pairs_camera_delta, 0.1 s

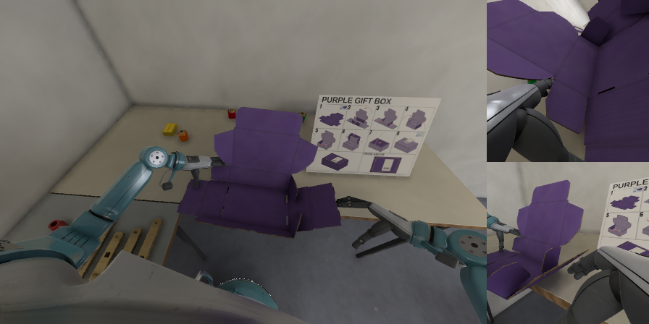R 306 182 482, -75 45 48, -20 -85 48, 96, tips 15 -12 123, 21 105 124, 5 106 126. L -132 56 646, 20 56 81, -88 46 -10, 96, tips 24 17 120, 34 -144 96, 4 -154 102. Base. Head 17 50. Camera 1335, 0 -64 -77

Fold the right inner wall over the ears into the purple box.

R: position x=-30 y=+10 z=+6 rotation rx=+0.5 ry=+1.5 rz=+2.6 thumb thumb_x=+0 thumb_y=+0 thumb_z=+0 index index_x=+0 index_y=+1 index_z=+0 middle middle_x=+0 middle_y=-1 middle_z=+0 | L: position x=+1 y=+8 z=+7 rotation rx=+1.0 ry=+1.6 rz=-0.2 thumb thumb_x=-3 thumb_y=-6 thumb_z=+3 index index_x=+2 index_y=+0 index_z=-1 middle middle_x=+0 middle_y=+1 middle_z=+1 | base forward=+0 left=+0 turn_left=+0.0
